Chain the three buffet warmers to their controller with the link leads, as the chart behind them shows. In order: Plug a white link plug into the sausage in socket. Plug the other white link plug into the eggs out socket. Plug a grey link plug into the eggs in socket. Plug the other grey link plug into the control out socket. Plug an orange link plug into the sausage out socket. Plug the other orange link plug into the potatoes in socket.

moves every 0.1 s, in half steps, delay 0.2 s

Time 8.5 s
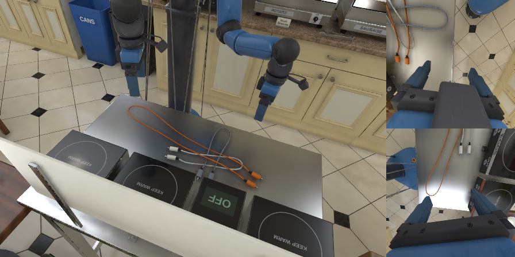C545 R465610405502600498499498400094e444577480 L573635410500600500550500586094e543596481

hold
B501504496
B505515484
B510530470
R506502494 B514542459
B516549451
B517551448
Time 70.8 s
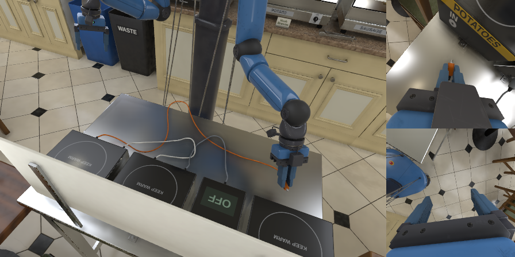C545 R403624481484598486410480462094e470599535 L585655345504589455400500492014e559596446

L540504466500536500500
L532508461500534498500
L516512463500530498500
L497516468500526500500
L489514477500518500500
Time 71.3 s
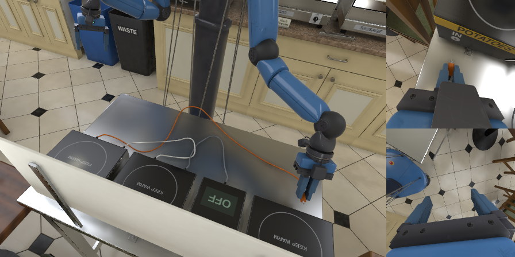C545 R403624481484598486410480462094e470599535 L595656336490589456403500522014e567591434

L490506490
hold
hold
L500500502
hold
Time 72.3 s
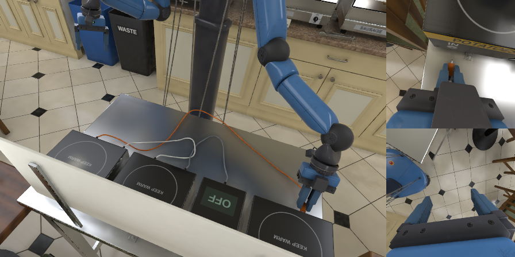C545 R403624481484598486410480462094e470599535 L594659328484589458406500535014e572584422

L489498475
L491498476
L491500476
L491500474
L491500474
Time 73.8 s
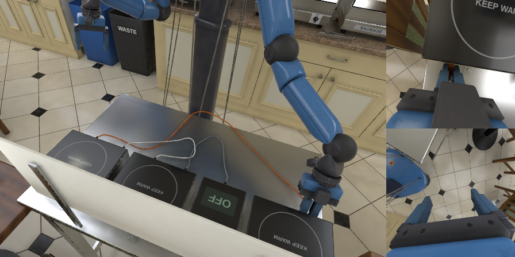C545 R403624481484598486410480462094e470599535 L592659321484589458406500535014e572580416

hold
L502498502500500500526
hold
hold
hold
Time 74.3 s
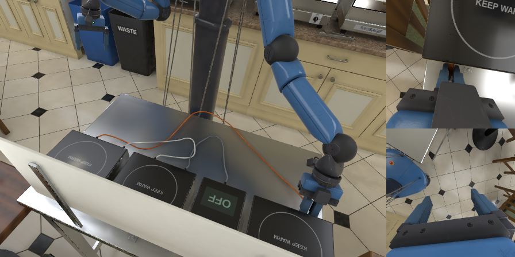C545 R403624481484598486410480462094e470599535 L592659321484589458406500535017e572580416

hold
hold
L500498502
L503478514
L509452530
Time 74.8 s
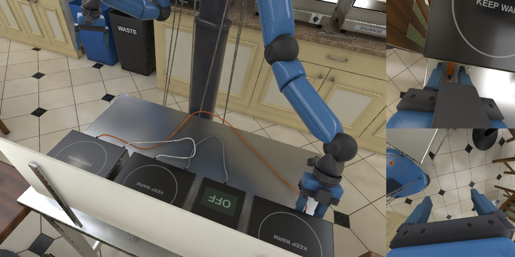C545 R403624481484598486410480462094e470599535 L592659322485589458406500535040e572580417

L502442548
L491444564
L481454569
L477466569
L477474561
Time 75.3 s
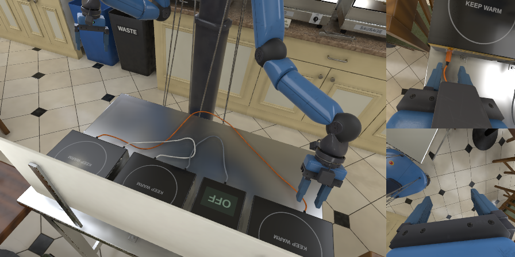C545 R403624481484598486410480462094e470599535 L592646334485589458406501535040e567591433

L480478553
L488486534
hold
L500500500
hold
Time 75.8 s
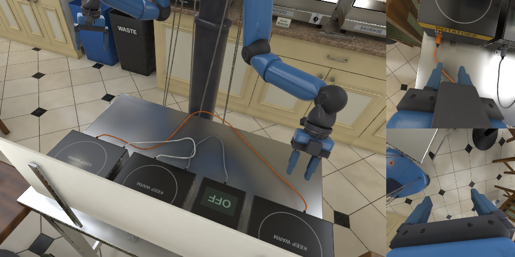C545 R403624481484598486410480462094e470599535 L587640347485589458406501535040e562596444

hold
hold
hold
L498498498
hold
hold
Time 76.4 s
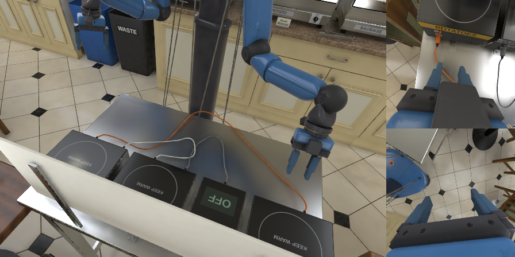C545 R403624481484598486410480462094e470599535 L587640347485589458406500535040e562595444

hold
hold
hold
hold
hold
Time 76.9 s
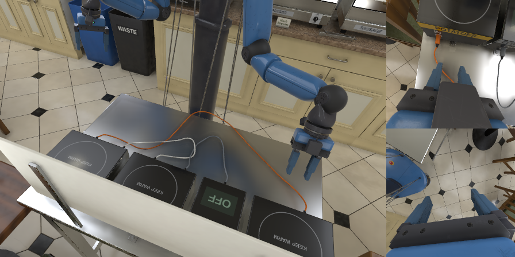C545 R403624481484598486410480462094e470599535 L587640347485589458406500535040e562595444

hold
hold
hold
hold
hold
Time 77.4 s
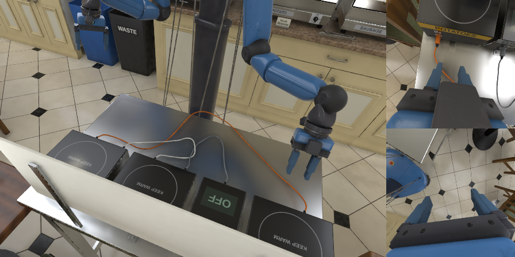C545 R403624481484598486410480462094e470599535 L587640347485589458406500535040e562595444

done
